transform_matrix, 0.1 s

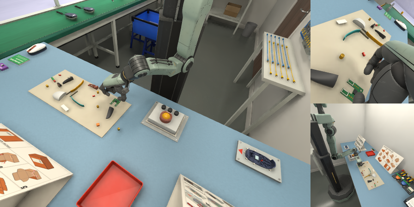R 267 -321 40, 1 -1 -100, -32 -95 1, 27, tips 22 24 129, 22 88 130, 8 53 89, -14 49 80. Base. Camera 766 -152 621, -64 6 -76, -4 99 11
matrix: 0.949 -0.315 0.009 0.267 -0.315 -0.949 -0.015 -0.321 0.013 0.011 -1.000 0.040; gripper: 0.027; thumb: 0.022 0.024 0.129; index: 0.022 0.088 0.130; middle: 0.008 0.053 0.089; ring: -0.014 0.049 0.080
base: 0.000 0.000 0.000

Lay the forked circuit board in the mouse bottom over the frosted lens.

matrix: 0.907 -0.420 0.002 0.264 -0.420 -0.907 -0.004 -0.316 0.004 0.003 -1.000 0.034; middle: 0.008 0.053 0.088
